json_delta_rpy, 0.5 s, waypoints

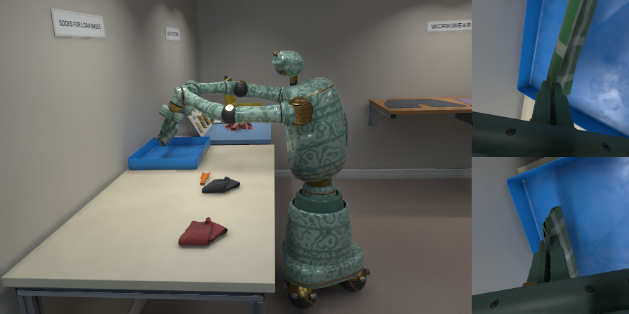R 784 -109 169, 50 1 -86, -86 0 -50, 4. L 785 121 169, 50 2 -86, -86 0 -51, 4. Base. Camera 223 2010 566, 10 -96 -27, -99 -10 -4

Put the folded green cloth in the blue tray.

{"right": {"position": {"x": -0.3, "y": -0.2, "z": 0.2}, "rotation": {"roll": 0.0, "pitch": -0.1, "yaw": -0.1}, "grip": 0.00}, "left": {"position": {"x": -0.3, "y": 0.7, "z": 0.2}, "rotation": {"roll": 0.1, "pitch": -0.1, "yaw": 0.1}, "grip": 0.00}, "base": {"forward": 16.2, "left": 1.6, "turn_left": 0.0}}
